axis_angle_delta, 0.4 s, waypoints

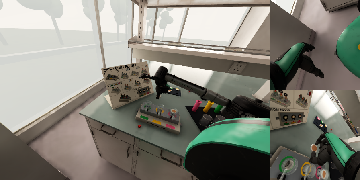R 454 -473 970, -12 -3 -99, 50 -86 -4, 17, tips 17 24 107, 17 67 108, 6 44 64, -10 42 58, -22 41 52. L 134 312 418, -14 16 -98, -99 7 15, 96, tips 15 12 123, 21 -106 124, 4 -106 125, -13 -107 122, -28 -104 102. Base. Head -32 28. Camera 131 -50 1343, 69 -47 -55, -53 -85 6

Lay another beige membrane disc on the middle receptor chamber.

right position: -0.7 0.1 0.4; rotation: -0.10 -0.99 0.03 0.6; gripper: 0.1; thumb: -0.2 0.3 -0.2; index: 0.1 -0.5 -0.2; middle: 0.0 0.0 0.0; ring: -0.1 0.1 0.0; little: 0.0 0.0 0.1
left position: -0.3 0.0 0.1; rotation: -0.14 -0.99 0.01 0.5
base: -2.7 0.0 -0.7
head: 0.0 -0.1
